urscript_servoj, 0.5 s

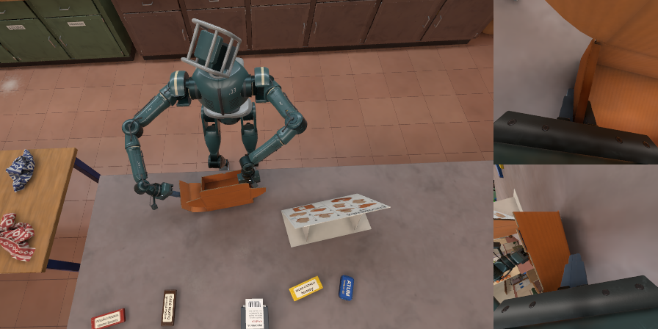R joints 84 48 -99 64 -38 69 -6, 556 -232 61, 0 74 -67, 10 -67 -74, 0. L joints 104 27 -122 98 -100 60 84, 522 132 24, 30 5 -95, 16 -99 0, 9. Torso joints 423. Base. Camera 1012 161 1414, -42 -3 -91, 2 100 -4
servoj([1.4631, 0.8381, -1.7260, 1.1140, -0.6615, 1.2021, -0.0967]) # right
rq_move(255) # right
servoj([1.8087, 0.4759, -2.1370, 1.7062, -1.7468, 1.0419, 1.4596]) # left
rq_move(234) # left
set_torso([0.423])
set_base([0.000, 0.000, 0.0000])

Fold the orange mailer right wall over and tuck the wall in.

servoj([1.4613, 0.8079, -1.6926, 1.2729, -0.6430, 1.0711, 0.0265]) # right
rq_move(161) # right
servoj([1.7941, 0.4665, -2.1647, 1.7244, -1.8395, 1.0142, 1.5453]) # left
rq_move(255) # left
set_torso([0.422])
set_base([0.000, 0.000, 0.0005])
